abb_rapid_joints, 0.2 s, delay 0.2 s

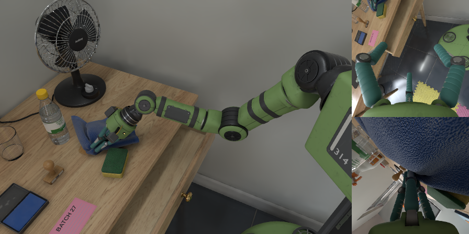R joints 21 22 24 78 35 -60 58, 613 -468 784, 78 0 -62, -62 -1 -78, 8. L joints 30 35 -20 119 89 -88 141, 410 68 929, 1 -77 -64, -100 1 -3, 102. Torso joints 667. Camera 561 197 1523, -23 -67 -70, -95 32 0
T_ROB_R: MoveAbsJ [21.2,21.9,23.8,77.5,35.1,-60.5,58.3], vmax, fine, tool0;
T_ROB_R: g_MoveTo 8.2;
T_ROB_L: MoveAbsJ [30.1,35.3,-20.2,118.9,88.7,-88.4,141.4], vmax, fine, tool0;
T_ROB_L: g_MoveTo 102.0;
Set_torso [666.8];

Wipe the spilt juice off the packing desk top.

T_ROB_R: MoveAbsJ [32.6,24.1,20.6,59.6,35.8,-55.4,53.0], vmax, fine, tool0;
T_ROB_R: g_MoveTo 0.0;
T_ROB_L: MoveAbsJ [30.3,35.1,-20.4,118.7,88.6,-88.4,141.5], vmax, fine, tool0;
